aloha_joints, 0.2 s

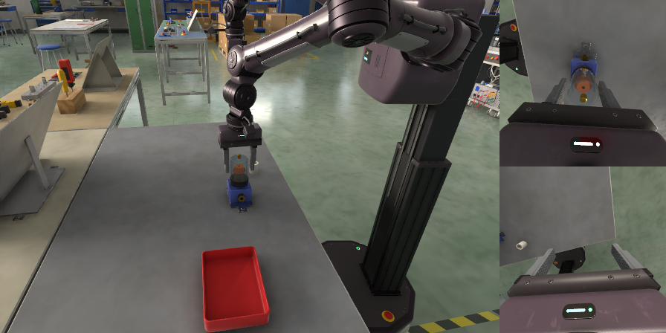R joints -56 143 55 83 -81 27 130, 553 -269 1125, 0 0 -100, 0 -100 0, 110. L joints 107 31 -126 89 -63 14 -111, 530 190 968, 0 0 -100, 98 19 0, 60. Torso joints 805. Camera 523 923 1400, -3 -86 -51, -100 2 2
[1.867, 0.541, -2.200, 1.561, -1.098, 0.253, -1.944, 0.55, -0.984, 2.494, 0.968, 1.448, -1.408, 0.479, 2.270, 1.00, 0.805]

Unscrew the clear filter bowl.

[1.887, 0.530, -2.232, 1.571, -1.073, 0.266, -2.444, 0.55, -0.984, 2.493, 0.968, 1.448, -1.408, 0.479, 2.270, 1.00, 0.805]
